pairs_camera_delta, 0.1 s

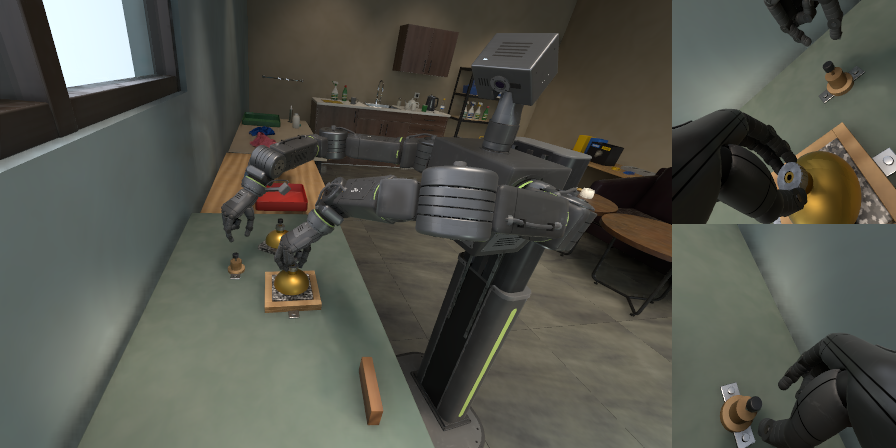R -247 29 769, -11 88 46, -67 27 -69, 19, tips 12 18 104, 12 61 105, 5 36 63, -8 34 56, -18 33 50. L -101 95 713, -11 88 46, 95 -4 31, 20, tips 13 -23 104, 20 -56 105, 5 -56 105, -8 -34 53, -18 -33 48. Base. Camera 512, 11 -88 -46

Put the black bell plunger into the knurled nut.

R: position x=+0 y=+0 z=+0 thumb thumb_x=+0 thumb_y=+0 thumb_z=+0 index index_x=+0 index_y=+0 index_z=+0 middle middle_x=+0 middle_y=+0 middle_z=+0 ring ring_x=+0 ring_y=+0 ring_z=+0 little little_x=+0 little_y=+0 little_z=+0 | L: position x=+0 y=+0 z=+0 rotation rx=-2.9 ry=+22.4 rz=+11.8 grip=-15 thumb thumb_x=+1 thumb_y=-9 thumb_z=-3 index index_x=+0 index_y=+4 index_z=-1 middle middle_x=+0 middle_y=+5 middle_z=-1 ring ring_x=+0 ring_y=+0 ring_z=-1 little little_x=+1 little_y=+0 little_z=-2 | base forward=+0 left=+0 turn_left=+0.0
